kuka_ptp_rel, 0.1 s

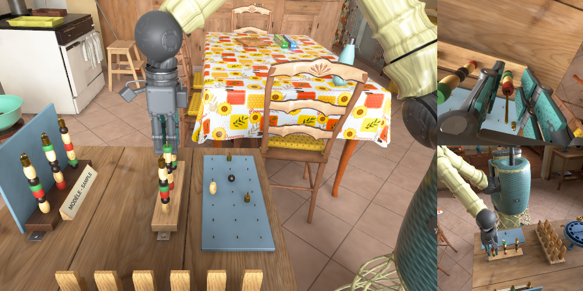R joints 151 33 21 113 -48 -57 39, 669 -277 88, 0 0 -100, -6 -100 0, 28. Torso joints 466. Camera 613 266 427, -10 -84 -54, -100 9 4

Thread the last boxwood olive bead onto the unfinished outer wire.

PTP_REL {A1 0.51, A2 0.11, A3 -0.23, A4 0.69, A5 -0.07, A6 0.17, A7 0.24}
